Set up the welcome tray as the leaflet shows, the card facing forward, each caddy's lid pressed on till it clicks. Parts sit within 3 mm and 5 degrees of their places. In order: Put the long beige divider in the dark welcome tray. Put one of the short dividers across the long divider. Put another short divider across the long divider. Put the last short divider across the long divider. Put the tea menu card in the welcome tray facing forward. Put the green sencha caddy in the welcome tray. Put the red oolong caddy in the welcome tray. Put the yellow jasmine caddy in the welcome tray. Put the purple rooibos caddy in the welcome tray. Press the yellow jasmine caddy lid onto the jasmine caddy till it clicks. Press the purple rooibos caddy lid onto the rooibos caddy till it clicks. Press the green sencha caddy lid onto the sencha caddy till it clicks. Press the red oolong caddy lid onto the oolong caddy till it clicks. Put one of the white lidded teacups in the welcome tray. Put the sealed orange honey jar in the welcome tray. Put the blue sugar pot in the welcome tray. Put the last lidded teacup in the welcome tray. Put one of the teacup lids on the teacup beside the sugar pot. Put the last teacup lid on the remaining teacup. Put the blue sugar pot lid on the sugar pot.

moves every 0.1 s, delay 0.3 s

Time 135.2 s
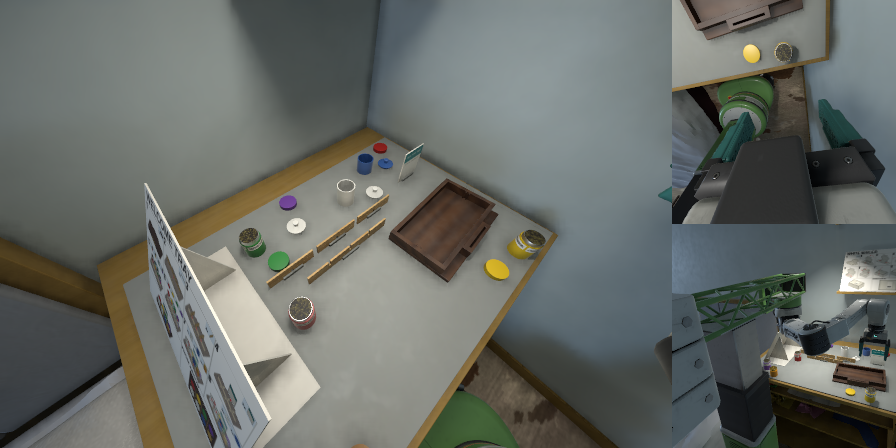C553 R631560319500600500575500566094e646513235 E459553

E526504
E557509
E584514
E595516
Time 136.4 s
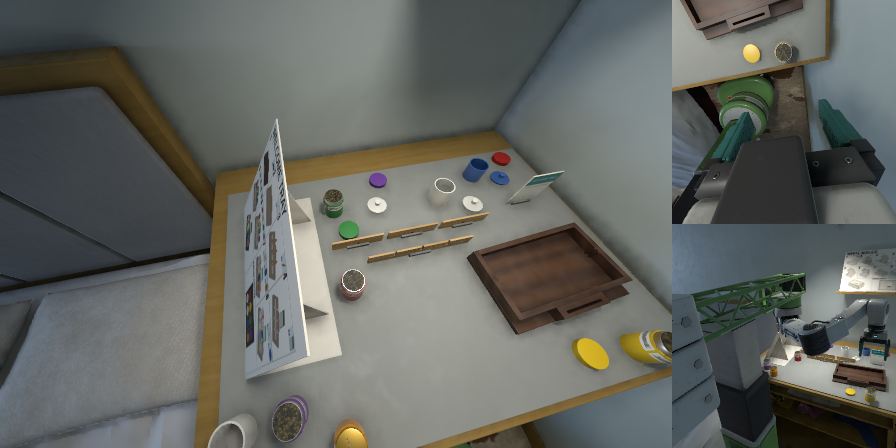C558 R656559247500600500597500522094e629511166 E488558

R491505510500496500460
R482510520500491500460
R474515529500486500460
R468518534500484500500e516507523
R465519536500483500460e517507527
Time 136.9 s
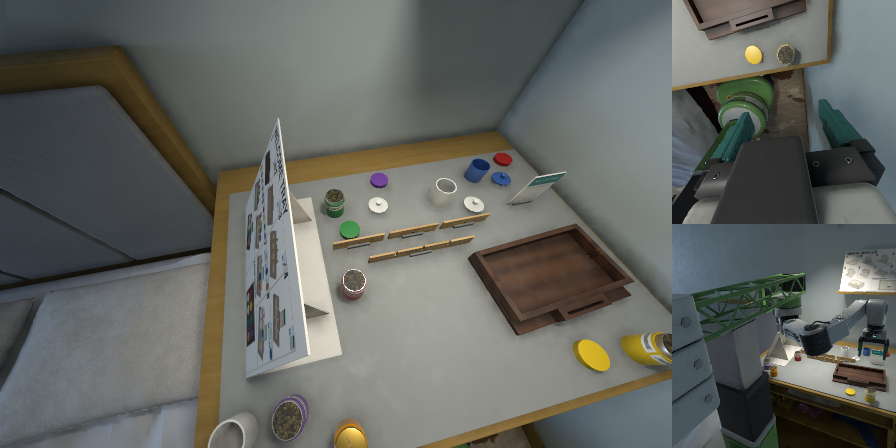C558 R653560249500600500597500526094e629512166 E488558

R464519535500483500460e517507530
R463519534501483500460
R462518532500483501466
R462518532500483501500
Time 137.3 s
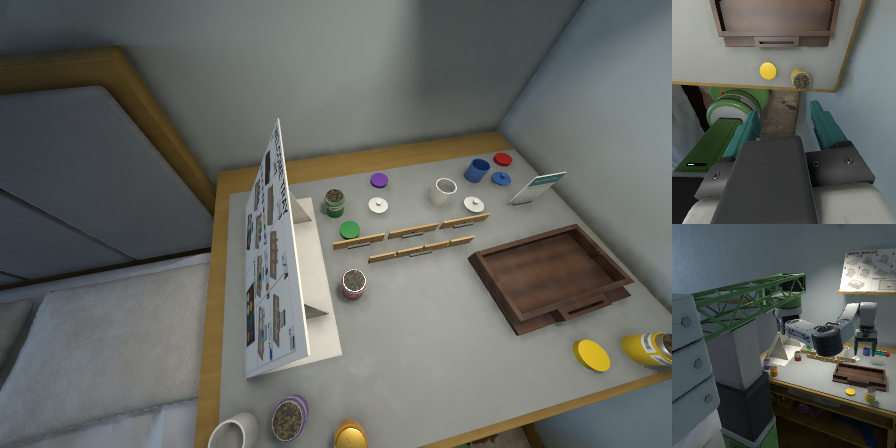C558 R639568263500600500588500548068e635515176 E488558

R461519531500483500500
R460519530501482500500
R459519529501482500500
R459519528500483500500e508510547
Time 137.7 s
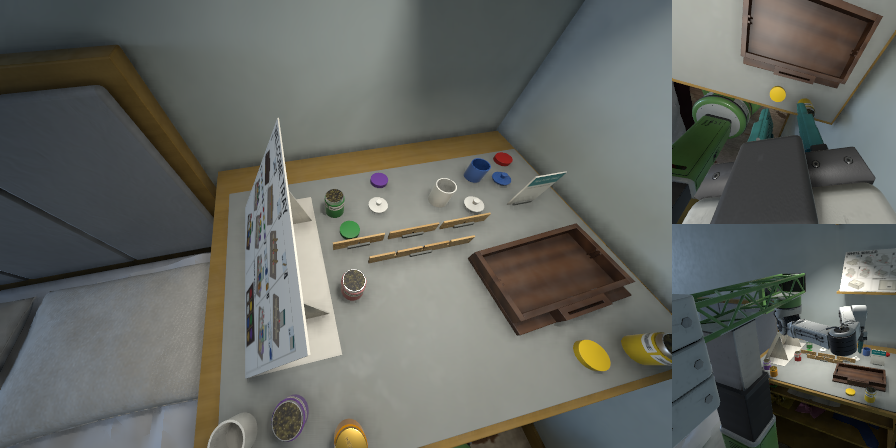C558 R623576277500600500572500569032e642519191 E488558

R458519526500483500500e505509550
R457518525500483500500
R457518524500483501500
R456519524500483501500
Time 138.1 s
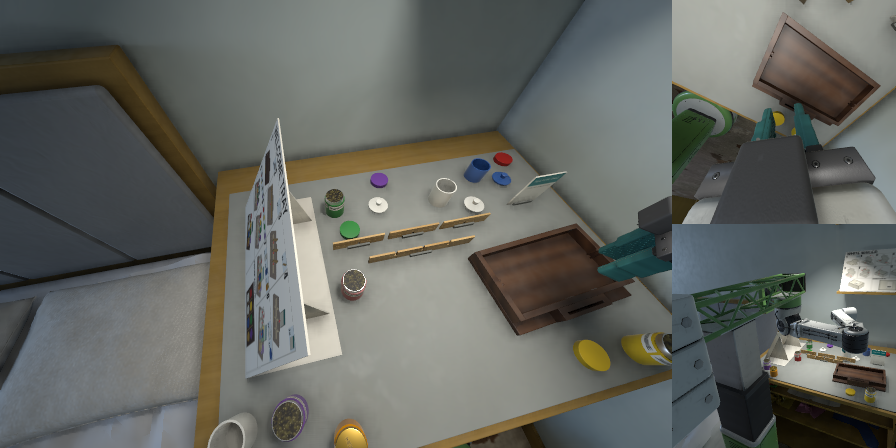C558 R605584289500600500552500585030e646525212 E488558

R456519523501483500500
R455519521501483500500
R455518519501483500500
R454518519500483500500
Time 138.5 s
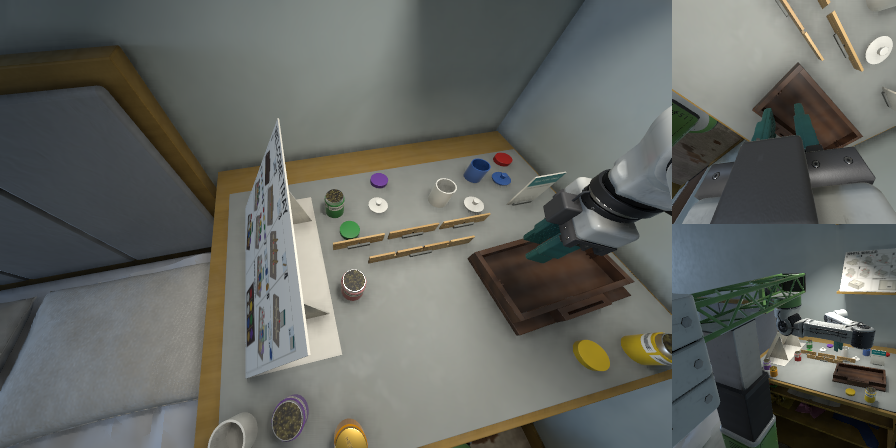C558 R586593300500600499528501596030e645531234 E488558

R454519518500483500500e478510549
R454521516500483501500
R456523514501484501500
R463528512501487500500
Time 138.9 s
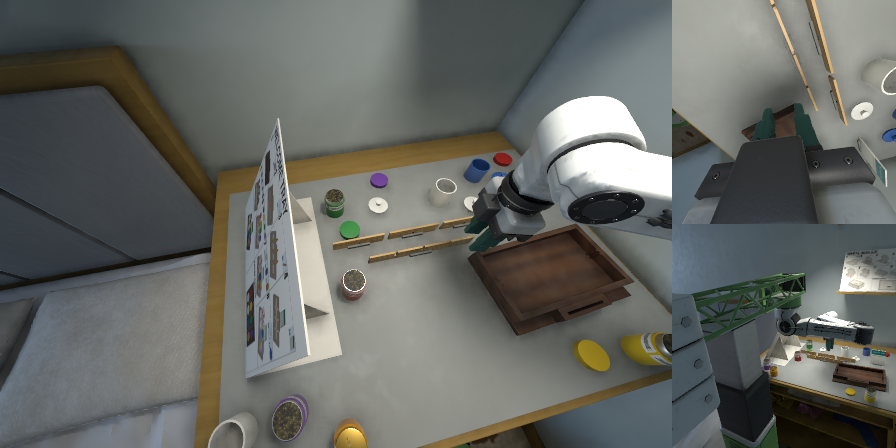C558 R566601308500600499503501600030e638537257 E488558

R472532508500490500500
R484528504500494500500
R495521501
R500511500
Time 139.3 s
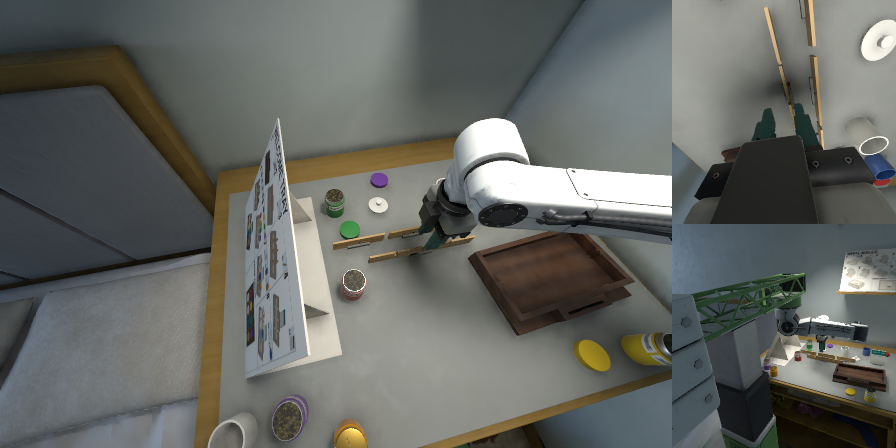C558 R549612313500600500481500598030e626544275 E488558

hold
hold
hold
hold
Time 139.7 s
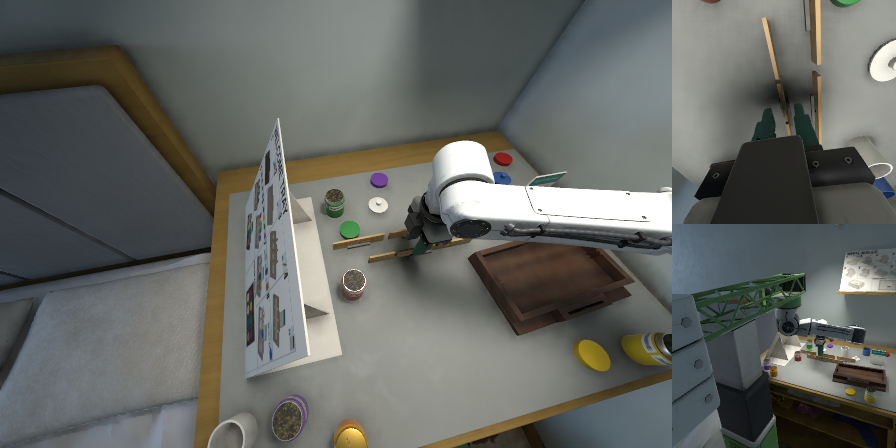C558 R546620314500600500478500598030e622550277 E488558

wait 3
R502509500
R504519500500500500470
R504521500
R502516500
R500509500
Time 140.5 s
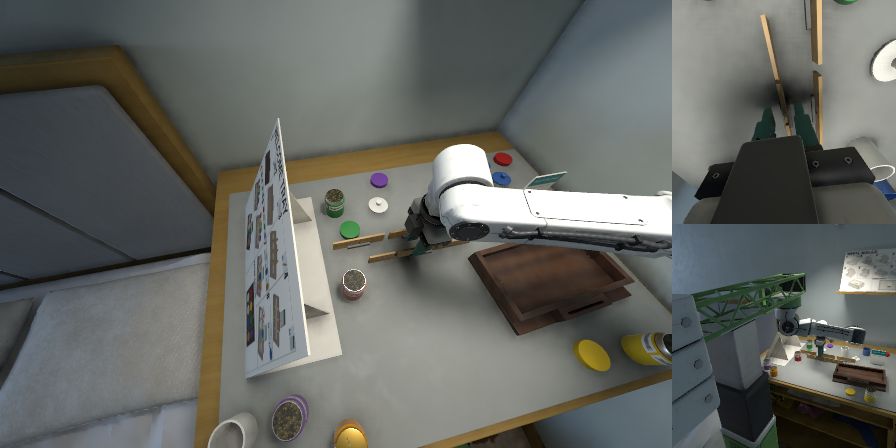C558 R546623314500600500478500598030e623550277 E488558

hold
hold
hold
hold
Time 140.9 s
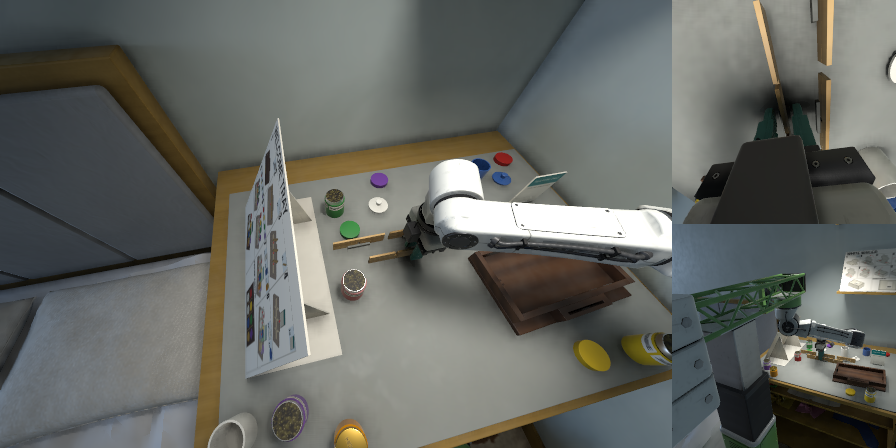C558 R547628314500600500478500598021e622554275 E488558

hold
hold
hold
R500490499
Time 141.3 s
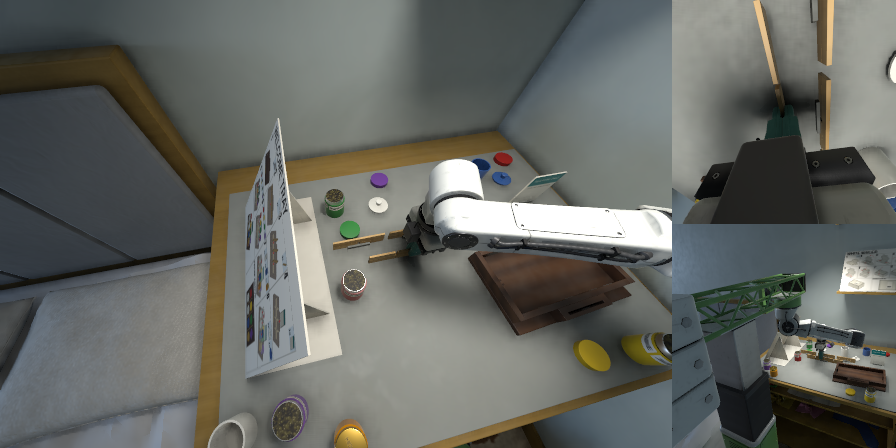C558 R547628314500600500478500598004e622554275 E488558

R503480499
R515471497
R529468494
R542473492e528472469
R549482490500499500500
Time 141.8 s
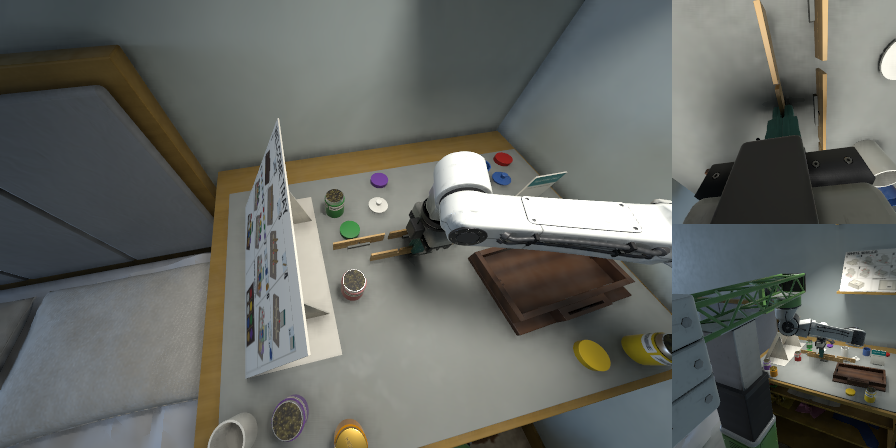C558 R548623314500600500478500598004e623552275 E488558

R553487490
R554489489
R554490490
R554491489
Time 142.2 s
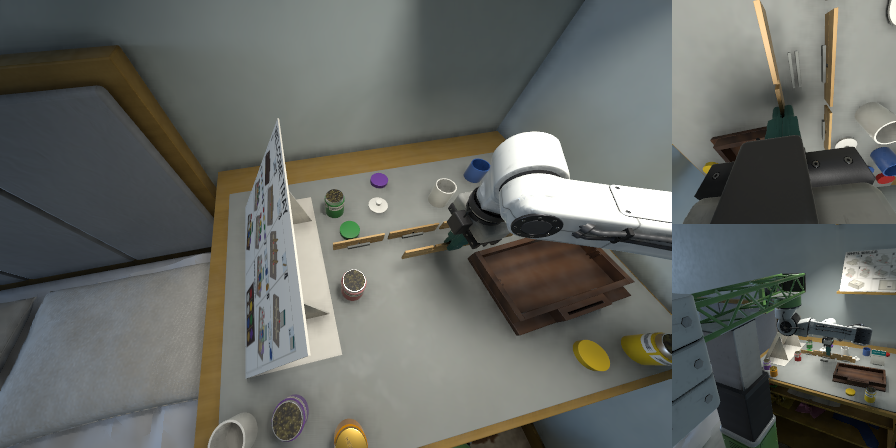C558 R567613310500600500477500597004e634542263 E488558

R554491489
R554491489500499500500
R554493490e506483464
R552497490
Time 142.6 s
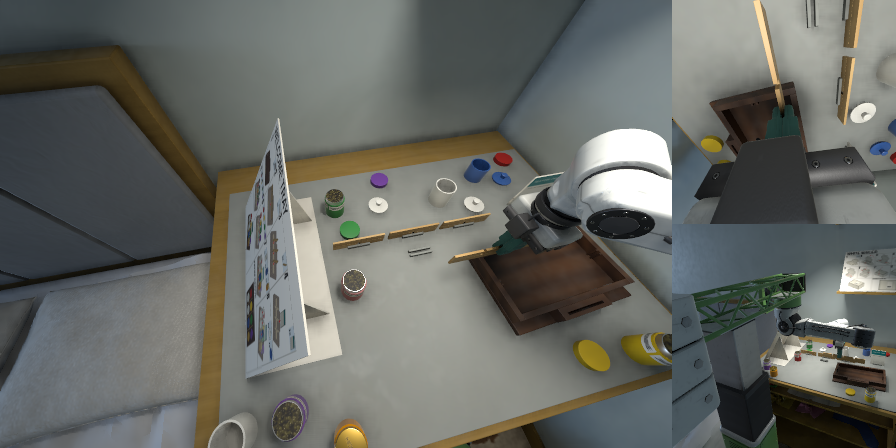C558 R590609306500600500477500597004e643535243 E488558

R542507492
R529517494
R515521497
R505518499
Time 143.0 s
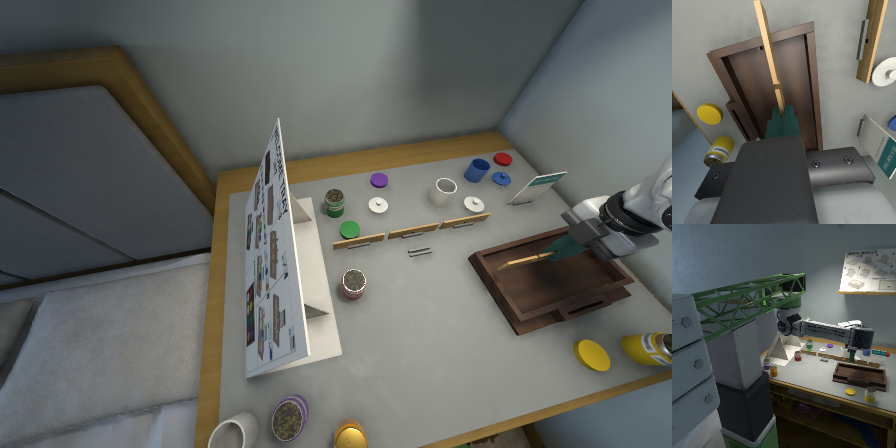C558 R613607302500600500476500597004e646528226 E488558

R500511500
hold
hold
hold
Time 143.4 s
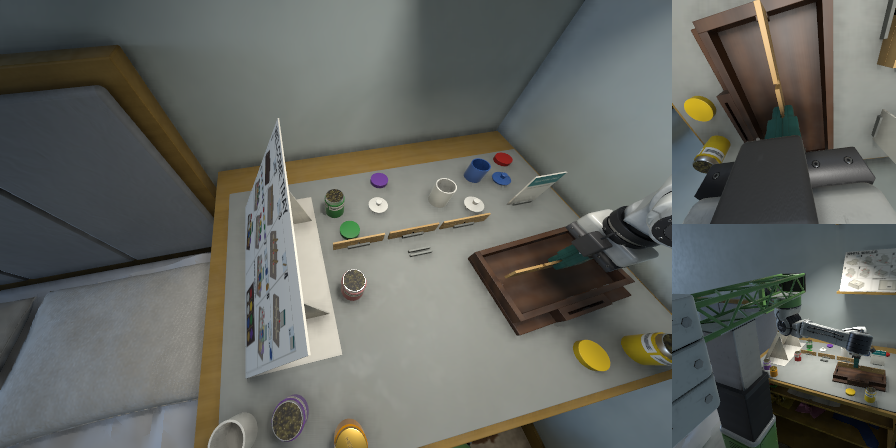C558 R619615301500600500476500597004e646533223 E488558

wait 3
R500504500500497500500
R500508500500495500500
R500508500
R500505500500499500500
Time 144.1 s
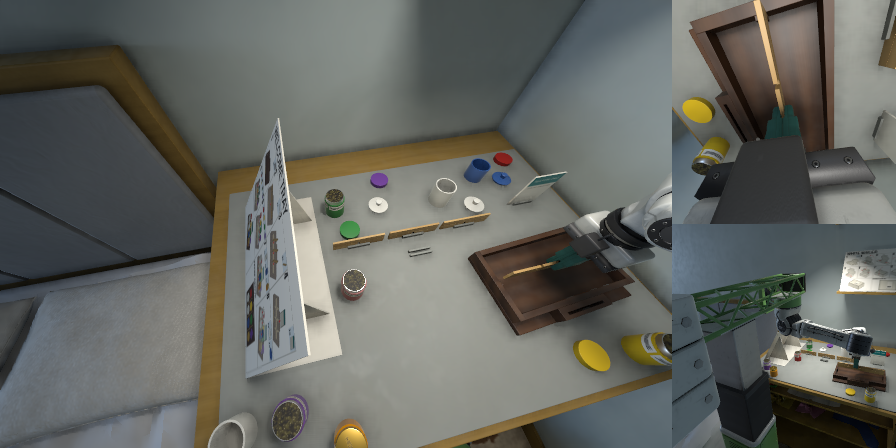C558 R619615301500600500476500597004e646534223 E488558

R500504500
R500504500
hold
hold
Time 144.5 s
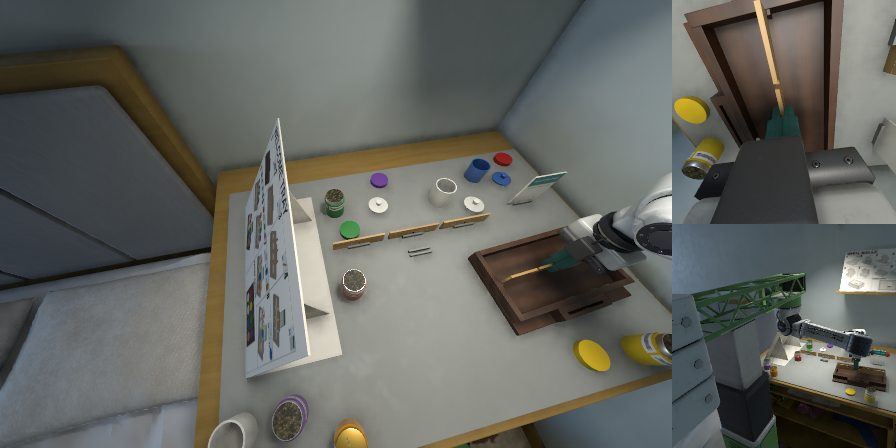C558 R619618301500600500472500596004e646535223 E488558

hold
R500506500
R500512500
R499513500
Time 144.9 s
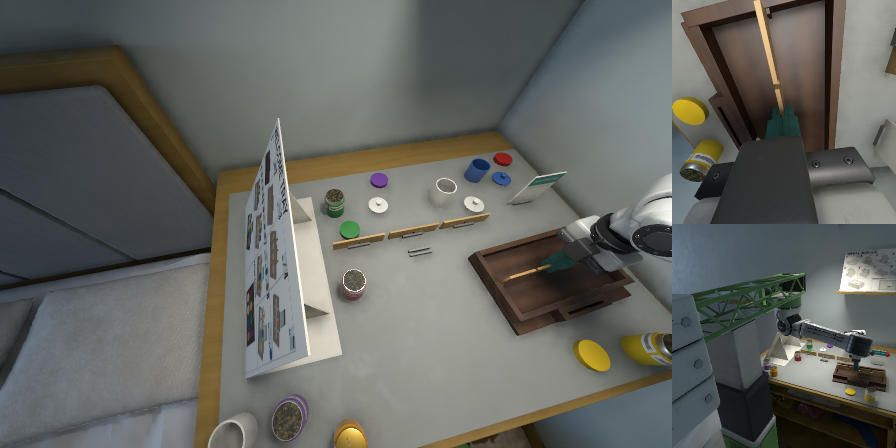C558 R619619301500600500472500596004e646536223 E488558

R499511499500500500514
R500507500
hold
R500501500
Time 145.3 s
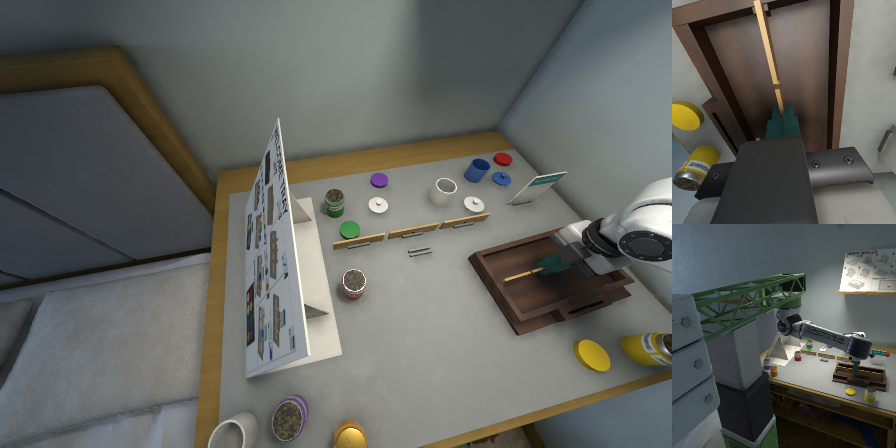C558 R618624301500600500472500596004e646539224 E488558

hold
hold
hold
hold
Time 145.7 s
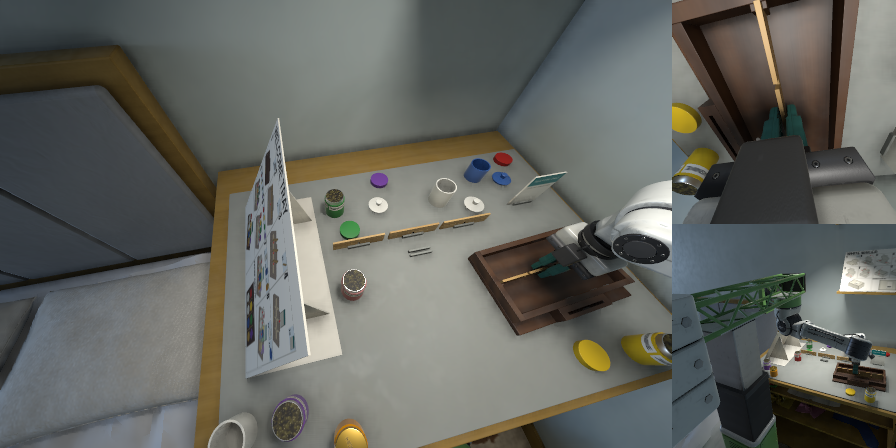C558 R619625301500600500472500596016e646540224 E488558

R499485500
R496471501
R482468504
R466472508500501500512e500485519
R455481511
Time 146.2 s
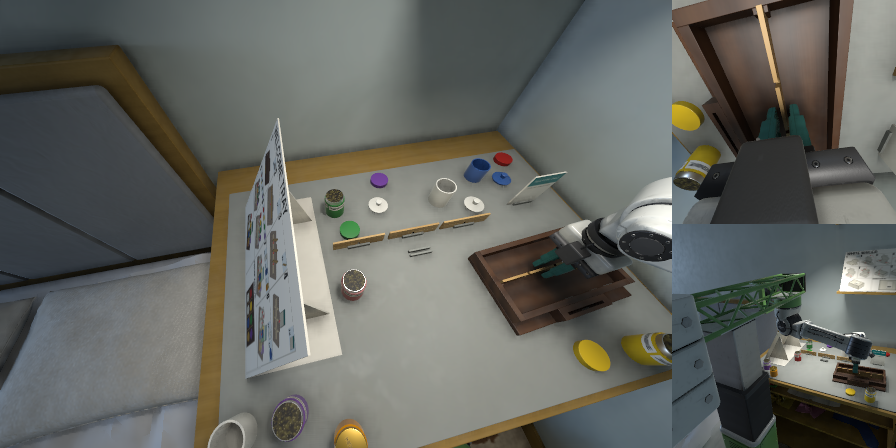C558 R618621301500600500472500596018e646539224 E488558

R451490512500501500500
R448496512
R448498512500501500500
R448499512
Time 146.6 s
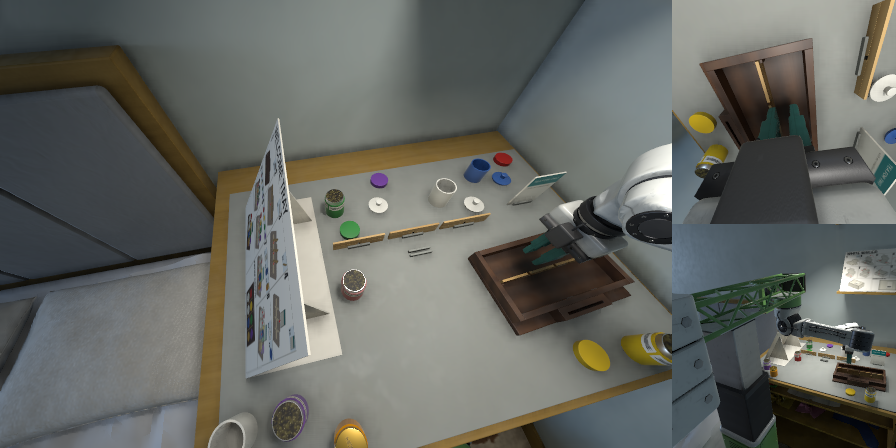C558 R603611305500600500473500596018e646533230 E488558

R447499512499501500500
R448498513e481508547
R448499513500501501500e478506546
R448499512
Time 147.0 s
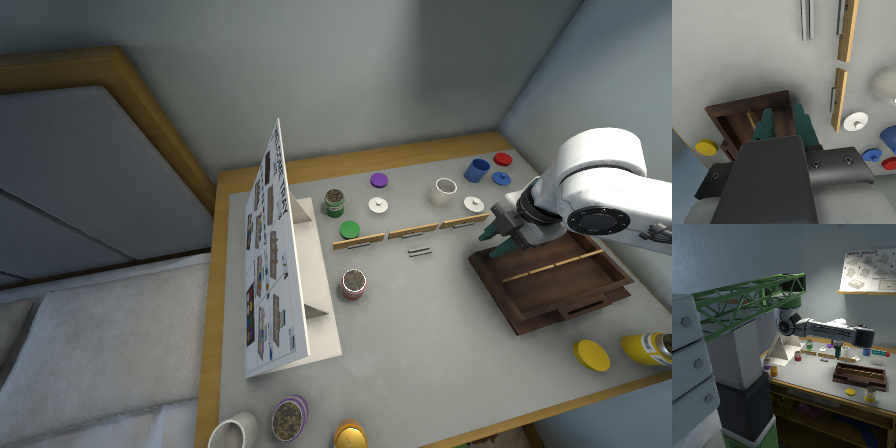C558 R580610310500600500474500597030e642537247 E488558

R448498512500501500500
R448498512
R448499512501501500500
R449500513501502500500
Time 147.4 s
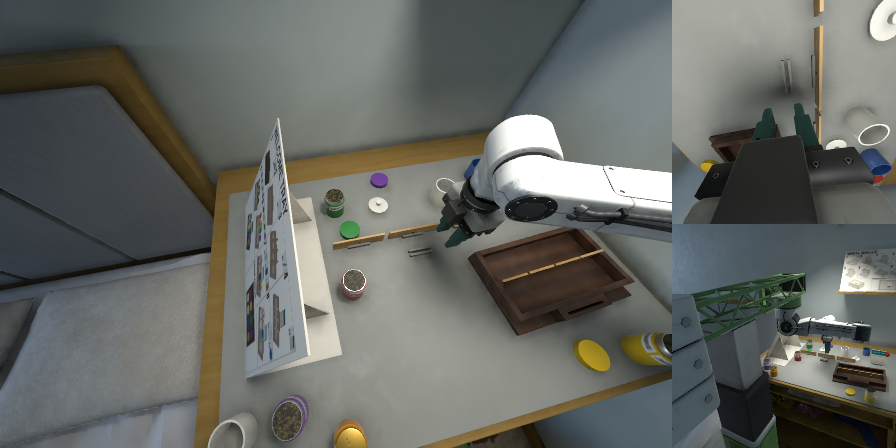C558 R558610315500600500475500597030e632540267 E488558

R449503512
R456512510e463509529
R465520508
R480523505
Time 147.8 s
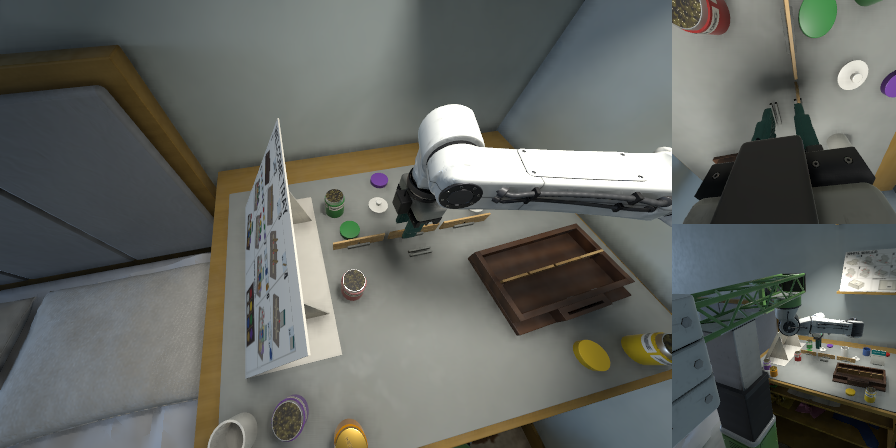C558 R535610320500600500478500597030e617544285 E488558

R493520502
R500511500
hold
R500500500
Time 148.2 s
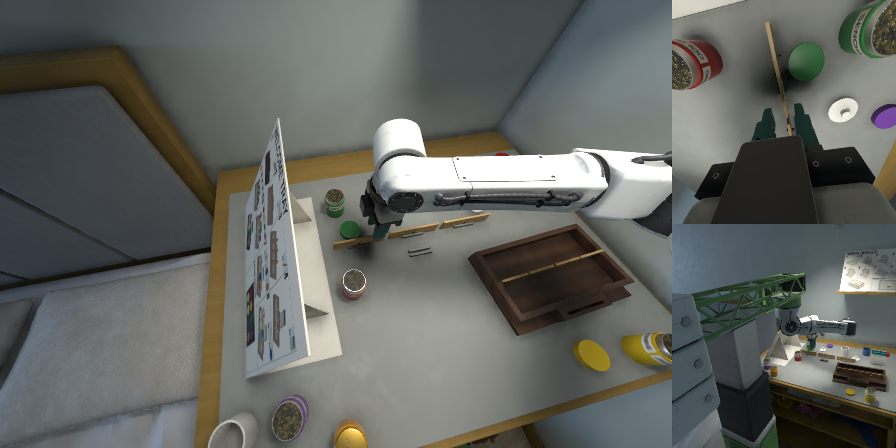C558 R523618323500600500478500597030e603549294 E488558

hold
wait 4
R499509500
R498518499500500500470
R499520499
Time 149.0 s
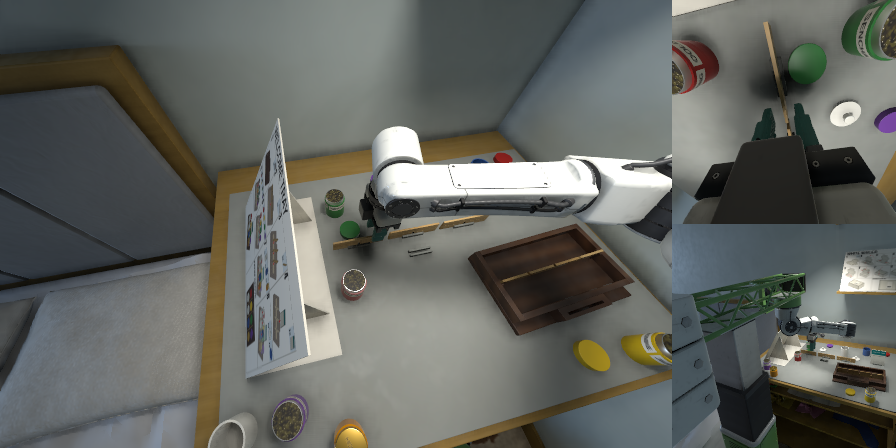C558 R523620323500600500478500597030e603551294 E488558

R500516499
R500510500
hold
hold
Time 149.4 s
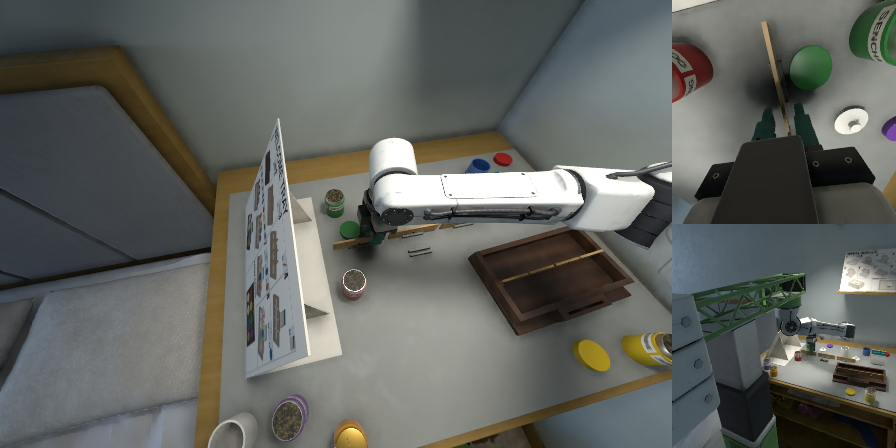C558 R522626322500600500478500597030e602554293 E488558

hold
hold
hold
hold
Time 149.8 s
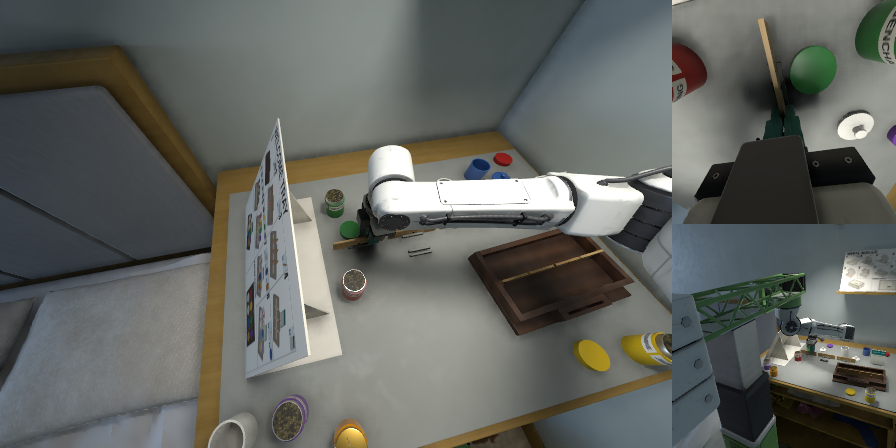C558 R522628322500600500478500597005e602556293 E488558

R500489500
R502478499
R509467498500496500500e511476501
R516461497500491500500
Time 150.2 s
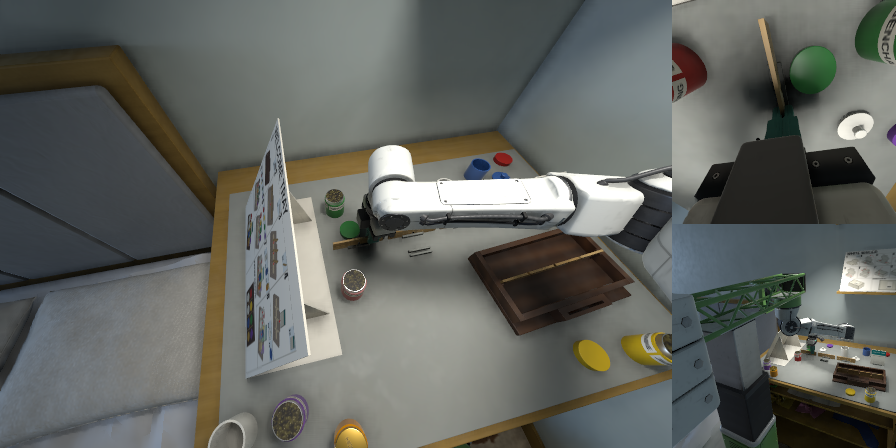C558 R522628322500600500478500597004e602556293 E488558

R525470494499486500500
R531484493499482500500
R534493493499480500500
R535496493500480500500
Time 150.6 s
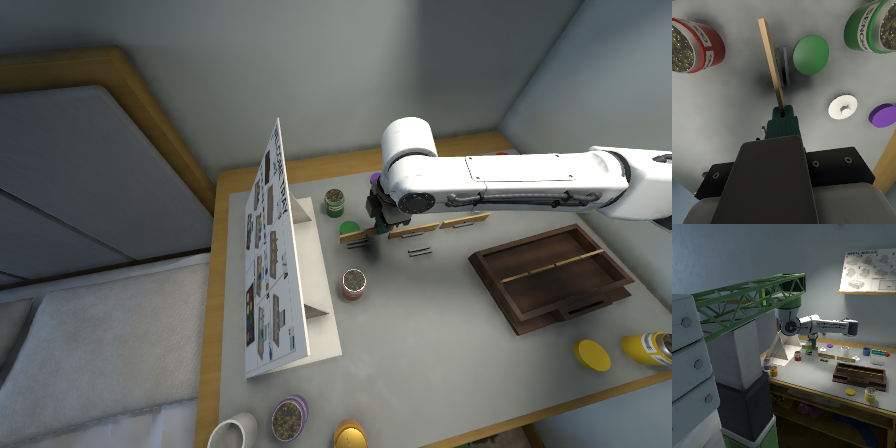C558 R527614322500600501469499595004e606547293 E488558

R535497493500481500500
R534496492500481500500
R534496493500481500500
R534496493500480500500e521485475
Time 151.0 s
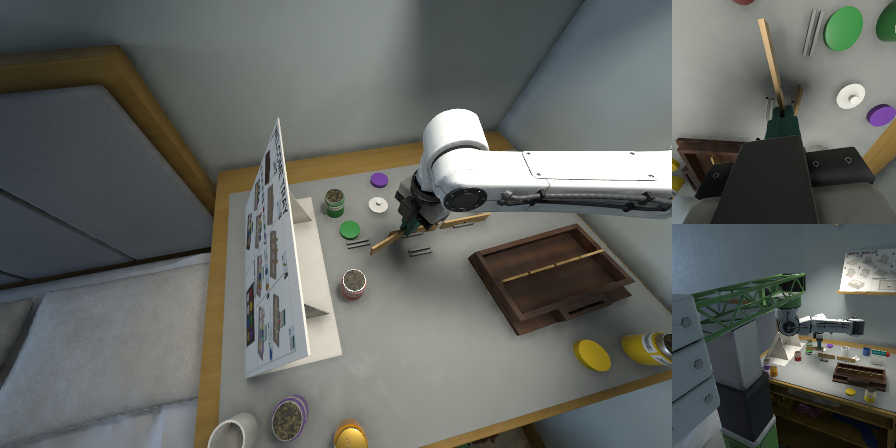C558 R542611319500600500443500582004e618541285 E488558

R534496493499480500500e520482475
R534496492500481500500
R534496492500481500500
R534496493500480500500
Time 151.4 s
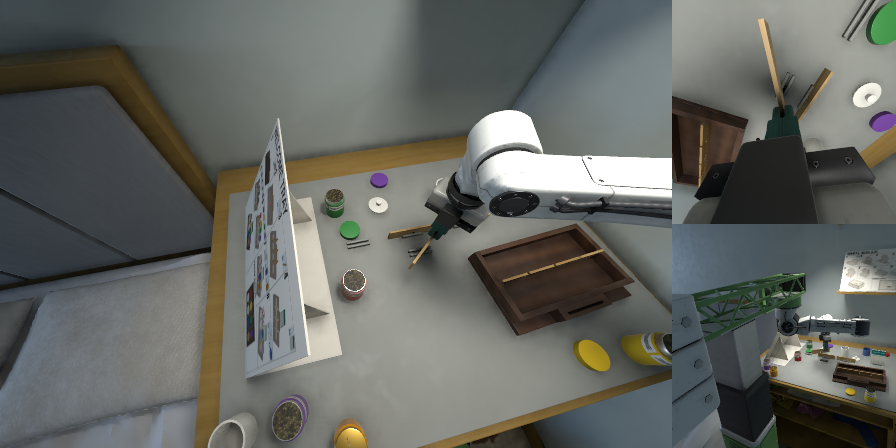C558 R557609316500600500421500562004e628536274 E488558

R535496493500480500500
R535496493500481500500
R534496493500481499500
R534497493500481500500
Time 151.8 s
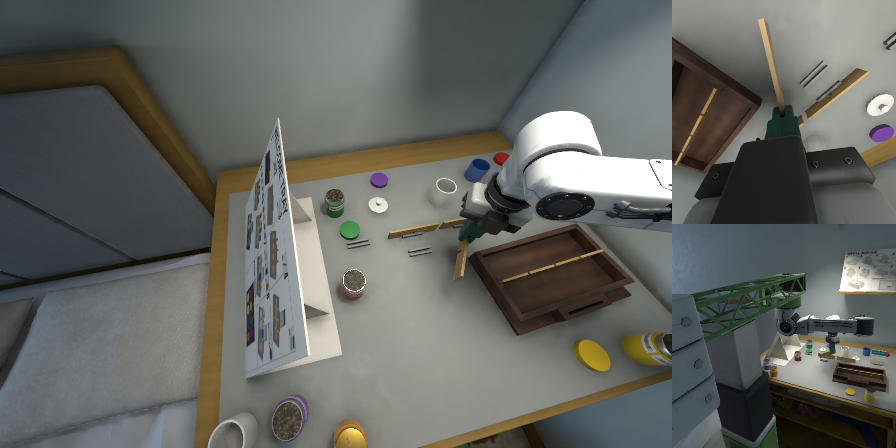C558 R571608313500600500407500536004e636529262 E488558

R534497493500480500500
R535496493500480500500
R534496493500480500500e505485477
R533497493500481500500
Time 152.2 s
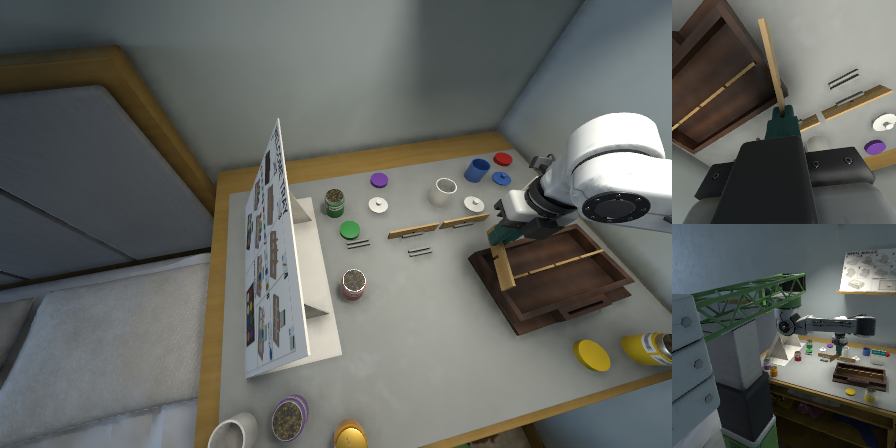C558 R586606310500600500400500508004e641524250 E488558

R527505494500484500500
R521513495500489500500
R511518497500494500500
R504517499
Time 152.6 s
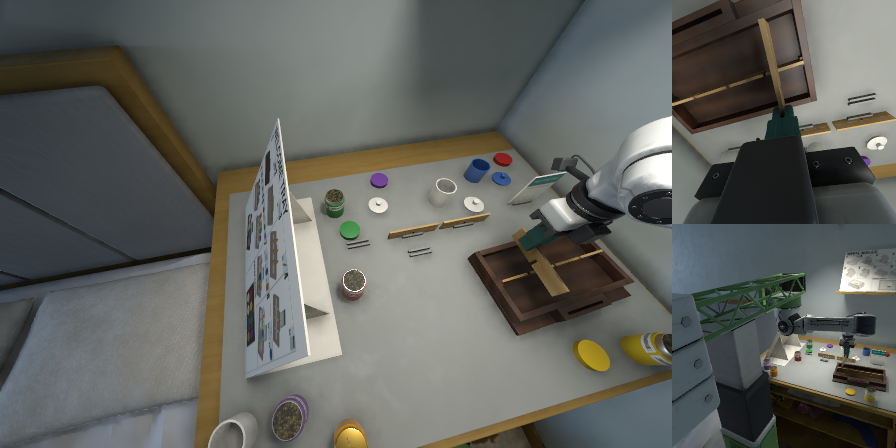C558 R601605307500600500402500480004e644519240 E488558

R500511500
hold
hold
hold
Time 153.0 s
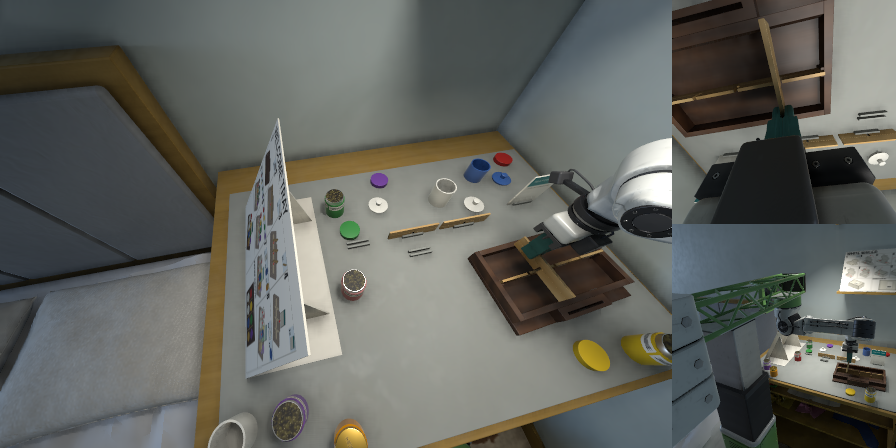C558 R605612306499600500404499472004e645523236 E488558

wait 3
R499505499
R499510499
R500509500
R500505501
R500503500
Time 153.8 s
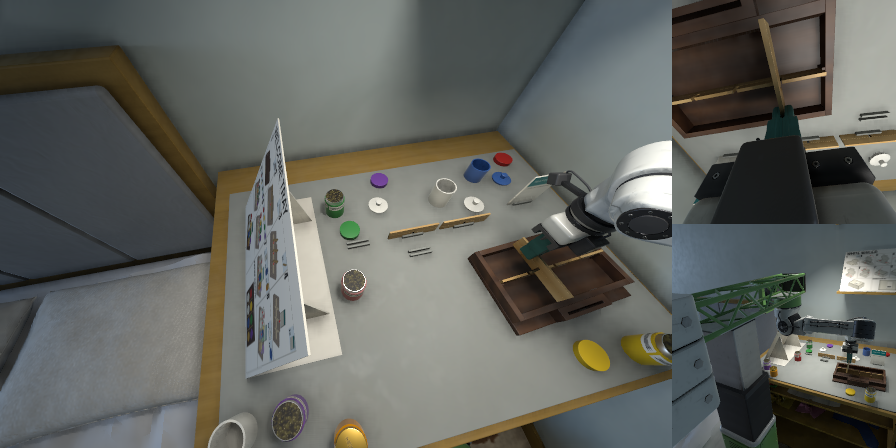C558 R605614306500600500404500472004e645524237 E488558

R500504499
hold
hold
hold
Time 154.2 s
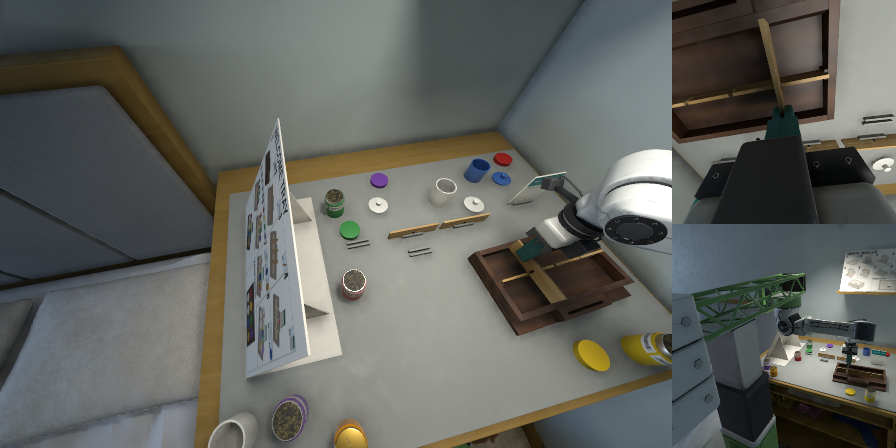C558 R605617306500600500404500472004e645526237 E488558

R500501501
R500503501
R500504500
R500504500
R500503500
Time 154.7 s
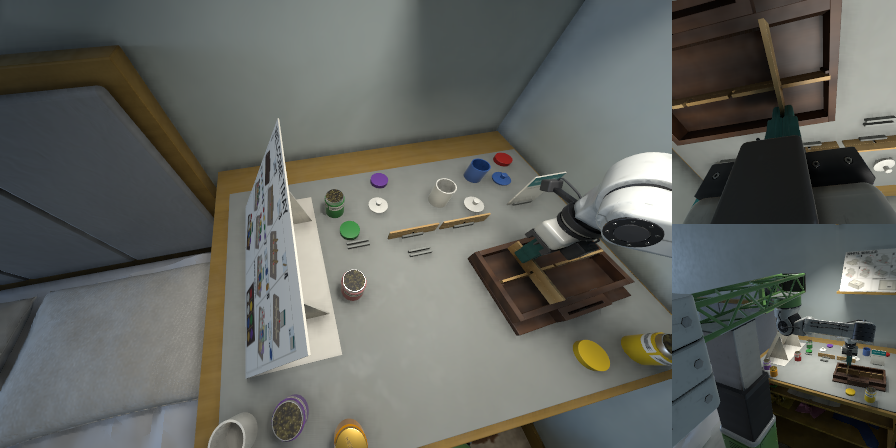C558 R605618306500600500404500472004e645527237 E488558

hold
hold
hold
R499502500
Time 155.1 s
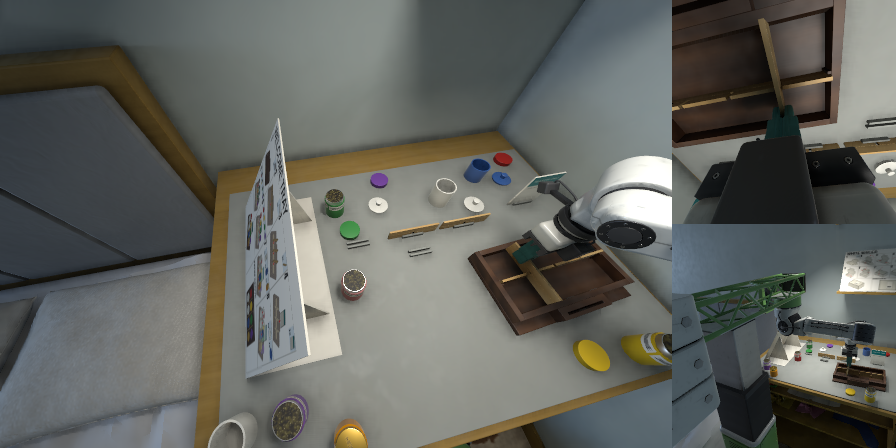C558 R605619306500600500404500472004e645528237 E488558

R499504500
R500505500
R501504500
hold
R500501500
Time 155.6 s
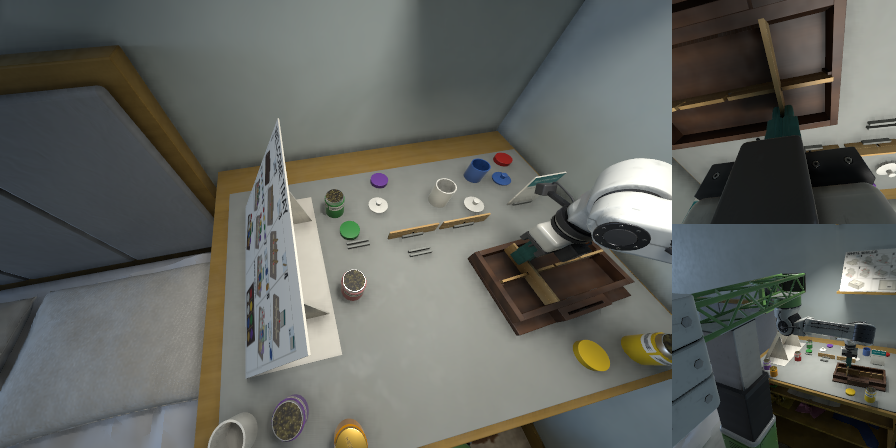C558 R605621306500600500404500472004e645529238 E488558

hold
hold
R500503499
R500507499
